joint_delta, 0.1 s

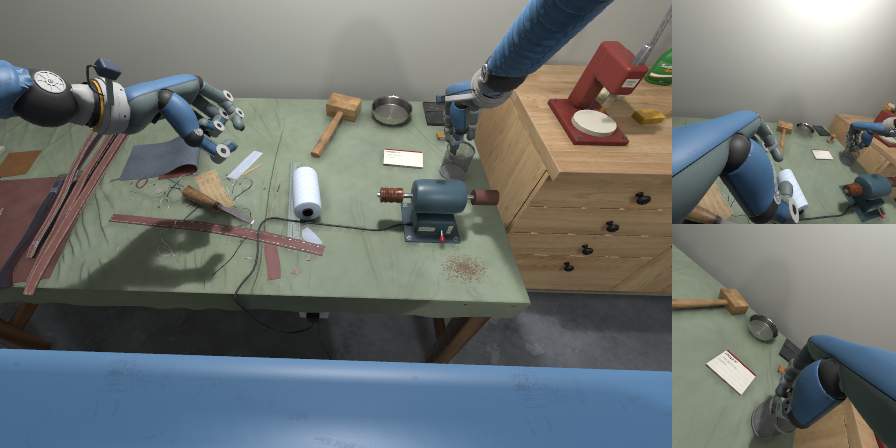R joints 112 -2 -6 73 -3 -1 3, 891 -311 136, 2 -12 -99, 100 1 2, 6, tips 28 58 197, 37 89 199, 7 92 199, -22 85 194. L joints 126 57 28 113 -28 1 4, 670 233 291, 0 -71 -71, -100 0 0, 26, tips 29 -39 176, 30 -111 179, 11 -70 119, -18 -64 106. Torso joints 323. Camera 97 5 740, 61 2 -79, 3 -100 0

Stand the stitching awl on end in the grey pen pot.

R499501500500500500500494t500508498i500496499m500496499 Lt500500500i500500500m500499500r500500500
